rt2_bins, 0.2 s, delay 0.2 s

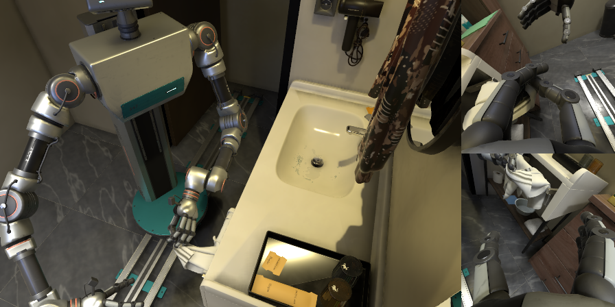R 573 -404 771, 32 90 -31, 87 -14 48, 126, tips 0 -76 145, 23 74 146, 0 74 146, -23 74 146. L 506 -207 786, 49 -80 -36, -84 -32 -44, 0, tips 0 -3 139, 23 7 144, 0 -15 152, -23 -13 144. Camera 1030 -379 1793, -52 42 -74, 64 77 -1

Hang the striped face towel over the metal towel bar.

0 128 128 128 128 128 128 0 128 128 128 128 128 128 128 128 128 128 128 128 129 129 121 130 123 129 255 128 128 128 128 128 128 128 128 128 128 128 128
